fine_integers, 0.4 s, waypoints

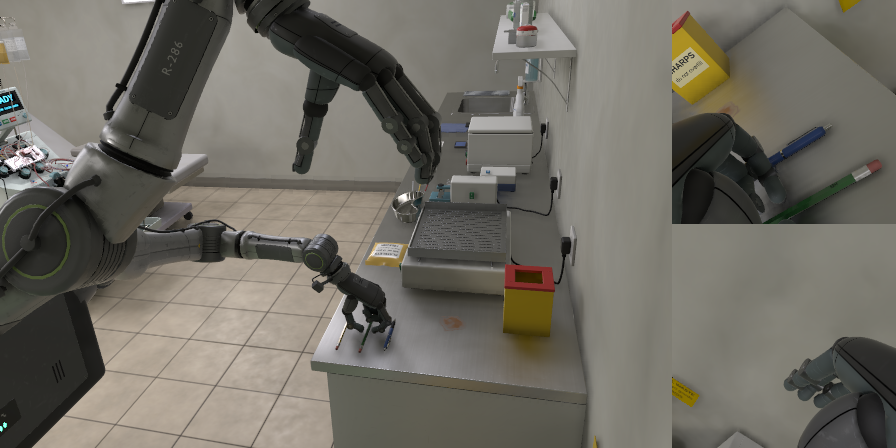R 709 22 1567, 0 0 -100, 100 0 0, 114, tips 18 -13 147, 25 124 148, 5 125 149, -15 125 145, -33 123 122. L 540 642 909, 0 0 -100, -100 -7 0, 7, tips 21 -38 128, 22 -74 130, 7 -52 86, -11 -49 74, -26 -48 68. Camera 854 -536 1747, -28 87 -40, 96 27 -7
70944,2247,156707,-22207,-22220,48,11420,1774,-1265,14698,2509,12407,14843,469,12464,14913,-1493,12508,14473,-3344,12295,12239,53976,64219,90899,22974,-21365,6,691,2087,-3806,12803,2154,-7364,13029,712,-5189,8645,-1149,-4882,7396,-2603,-4756,6813

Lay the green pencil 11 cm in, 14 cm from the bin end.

70940,2270,156716,-22206,-22220,21,11420,1774,-1264,14699,2510,12406,14843,469,12463,14914,-1494,12507,14473,-3344,12294,12240,52825,64242,97620,22978,-21369,6,953,2088,-3506,12805,2103,-7666,12929,731,-5178,8789,-1148,-4868,7671,-2572,-4725,6943
